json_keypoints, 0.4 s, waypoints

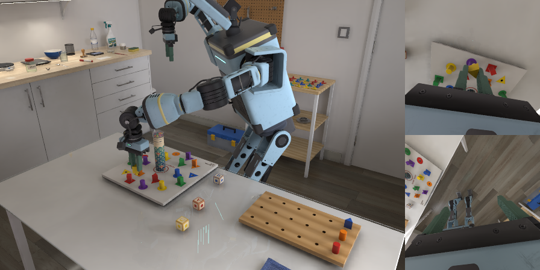R 361 -237 426, 0 0 -100, 0 -100 0, 110. L 602 368 128, 0 -2 -100, 69 -73 1, 20. Base. Camera 615 1527 778, -21 -88 -42, -97 24 -1
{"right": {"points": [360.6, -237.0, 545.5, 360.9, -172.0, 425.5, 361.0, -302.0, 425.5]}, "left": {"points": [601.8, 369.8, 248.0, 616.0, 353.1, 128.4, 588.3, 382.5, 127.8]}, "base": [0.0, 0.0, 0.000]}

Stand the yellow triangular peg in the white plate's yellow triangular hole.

{"right": {"points": [360.6, -237.4, 545.3, 360.8, -172.2, 425.4, 361.0, -302.2, 425.2]}, "left": {"points": [654.4, 286.5, 249.2, 662.9, 277.5, 129.4, 648.2, 291.1, 129.0]}, "base": [0.1, -0.1, 0.000]}
